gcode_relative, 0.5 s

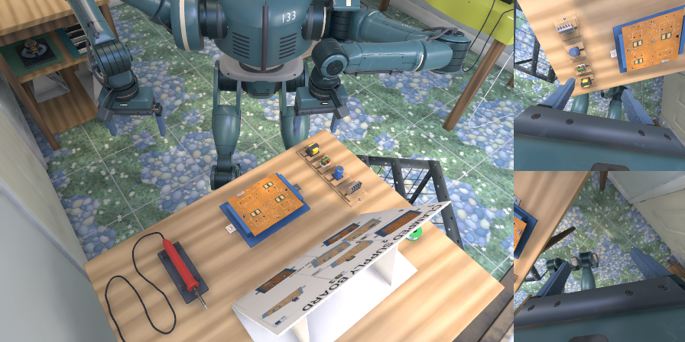R 396 -312 196, 0 0 -100, 0 -100 0, 110. L 379 126 191, 0 0 -100, 13 -99 0, 85. Base. Camera 1014 -29 852, -60 1 -80, 0 100 1

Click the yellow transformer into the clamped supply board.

T2 G91 G1 X-45.3 Y14.9 Z-15.1 A0.0 B-0.3 C20.0 S52.4
